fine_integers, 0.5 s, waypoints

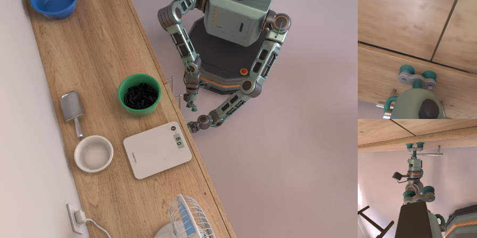R 588 -28 370, 47 20 -86, -43 -80 -43, 40. L 738 -72 250, 74 -66 -12, -67 -75 0, 0. Camera 1375 214 2018, -39 -15 -91, -40 92 1
58839,-2845,36955,-26290,7665,-5842,4000,73796,-7152,24978,19133,-7260,17015,0

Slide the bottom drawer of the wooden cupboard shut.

58819,-2841,36940,-26294,7640,-5820,4000,75818,-8962,24961,19387,-7098,17169,0
